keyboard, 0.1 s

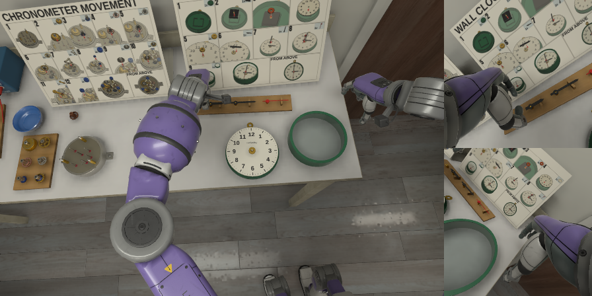R 305 674 344, 0 100 0, -36 0 93, 56, tips 15 -2 125, 15 95 125, 6 44 74, -10 40 66. L -100 689 397, 0 100 0, 3 0 -100, 13, tips 17 -27 106, 17 -66 107, 6 -43 74, -10 -40 66. Base. Camera 777, -7 94 32, 100 8 0

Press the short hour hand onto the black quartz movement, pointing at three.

R> x1 L> a1 f12 w3 q5
